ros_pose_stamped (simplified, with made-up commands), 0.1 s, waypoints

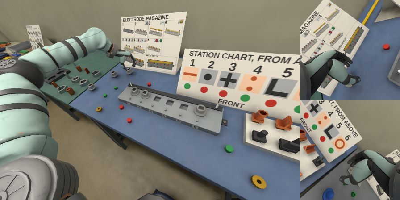R 564 -321 136, 0 0 -100, 98 21 0, 42, tips 13 12 104, 18 66 105, 3 66 106. L 638 459 83, -1 -1 -100, -94 34 0, 43, tips 13 -11 104, 18 -67 106, 3 -67 106. Base. Head 30 32. Camera 236 46 387, 53 43 -73, 48 -86 -16
right_pose: {position: {x: 0.5640, y: -0.3206, z: 0.1362}, orientation: {x: 0.629, y: 0.778, z: -0.002, w: 0.000}}
right_gripper: {position: 0.0415}
right_thumb: {thumb_x: 0.0129, thumb_y: 0.0120, thumb_z: 0.1043}
right_index: {index_x: 0.0179, index_y: 0.0659, index_z: 0.1055}
right_middle: {middle_x: 0.0029, middle_y: 0.0664, middle_z: 0.1056}
left_pose: {position: {x: 0.6376, y: 0.4593, z: 0.0835}, orientation: {x: 0.573, y: -0.820, z: 0.003, w: 0.008}}
left_gripper: {position: 0.0429}
left_thumb: {thumb_x: 0.0126, thumb_y: -0.0114, thumb_z: 0.1045}
left_index: {index_x: 0.0177, index_y: -0.0666, index_z: 0.1055}
left_middle: {middle_x: 0.0029, middle_y: -0.0671, middle_z: 0.1058}
base: {forward: 0.0000, left: 0.0000, turn_left: 0.000}
head: {pan: 0.530, tilt: 0.550}

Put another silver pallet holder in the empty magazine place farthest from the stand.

right_pose: {position: {x: 0.5639, y: -0.3201, z: 0.1364}, orientation: {x: 0.625, y: 0.780, z: 0.002, w: -0.001}}
right_gripper: {position: 0.0421}
right_thumb: {thumb_x: 0.0121, thumb_y: 0.0118, thumb_z: 0.1043}
right_index: {index_x: 0.0170, index_y: 0.0662, index_z: 0.1054}
right_middle: {middle_x: 0.0029, middle_y: 0.0664, middle_z: 0.1055}
left_pose: {position: {x: 0.6666, y: 0.4994, z: 0.0735}, orientation: {x: 0.578, y: -0.816, z: 0.000, w: 0.003}}
left_gripper: {position: 0.0436}
left_thumb: {thumb_x: 0.0127, thumb_y: -0.0117, thumb_z: 0.1045}
left_index: {index_x: 0.0177, index_y: -0.0675, index_z: 0.1055}
left_middle: {middle_x: 0.0029, middle_y: -0.0671, middle_z: 0.1057}
base: {forward: 0.0001, left: 0.0001, turn_left: -0.001}
